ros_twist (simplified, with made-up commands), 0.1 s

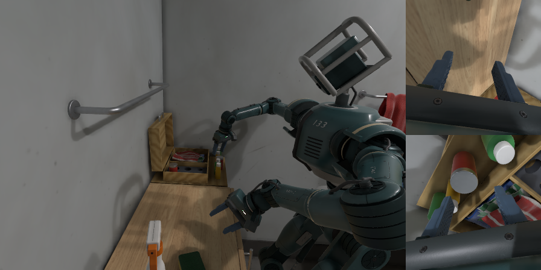R 392 -449 107, 19 -17 -97, 69 72 1, 61. L 432 152 101, 66 -30 -69, 63 -29 72, 58. Base. Camera 513 781 585, -2 -95 -30, -100 1 3

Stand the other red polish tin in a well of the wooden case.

right_twist: {linear: {x: -0.022, y: -0.003, z: -0.016}, angular: {x: 0.00, y: 0.00, z: 0.00}}
right_gripper: {position: 0.061}
left_twist: {linear: {x: 0.000, y: 0.000, z: 0.000}, angular: {x: 0.00, y: 0.00, z: 0.00}}
left_gripper: {position: 0.058}
cmd_vel: {linear: {x: 0.000, y: 0.000}, angular: {z: 0.00}}
